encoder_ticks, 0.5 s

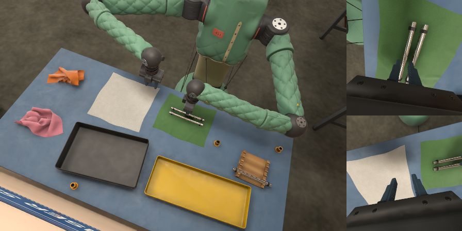R joints 96 63 -86 128 -83 96 -115, 600 -276 143, 0 0 -100, -1 100 0, 40. L joints 81 26 -82 117 84 -98 -1, 614 -49 52, 1 0 -100, 100 -1 1, 21. Torso joints 543. Base. Camera 1199 -26 1089, -45 -8 -89, -35 93 9
3140,2763,1068,3499,1106,3136,735,40,2975,2346,1120,3381,3009,937,2039,21,543,0,0,2048

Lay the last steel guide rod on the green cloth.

3141,2763,1068,3498,1108,3137,735,40,3007,2417,1149,3384,3055,919,1975,35,541,0,0,2048
